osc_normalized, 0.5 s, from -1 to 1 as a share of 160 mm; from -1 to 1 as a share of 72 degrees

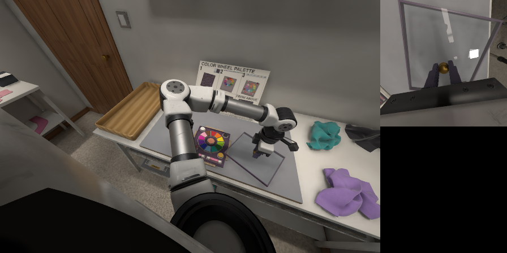R 644 -100 835, 0 0 -100, -100 -6 0, 23. Base. Camera 240 36 1360, 59 30 -75, 46 -89 0

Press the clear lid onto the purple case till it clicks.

[-0.061, 0.771, 0.072, 0.001, 0.000, -0.512, 0.75, 0.000, 0.000, 0.000]
